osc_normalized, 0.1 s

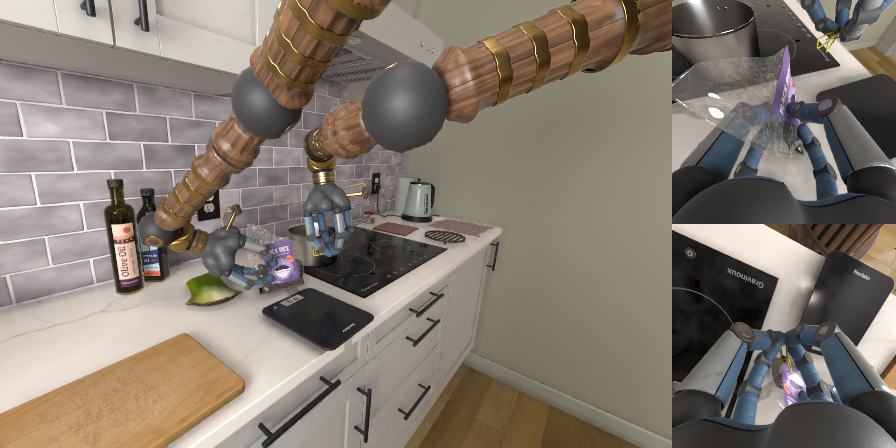R 657 -28 123, -21 -6 -98, 12 99 -8, 2, tips 0 -8 172, 10 0 171, 4 13 174, -14 -5 175. L 765 112 70, -9 -89 -45, -70 -26 66, 28, tips 0 17 178, 9 -3 176, 0 -31 177, -38 2 178. Camera 26 402 391, 80 -55 -25, -56 -83 4

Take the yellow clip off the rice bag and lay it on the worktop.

[-0.001, -0.002, -0.074, -0.015, -0.020, -0.111, 1.00, 0.000, 0.000, 0.000, 0.000, 0.000, 0.000, 0.000, 0.000, 0.000, 0.000, 0.000, 0.000, 0.000, 0.000, 0.000, 0.000, 0.000, 0.000, 0.86, 0.000, 0.000, 0.000, 0.000, 0.000, 0.000, 0.000, 0.000, 0.000, 0.000, 0.000, 0.000]
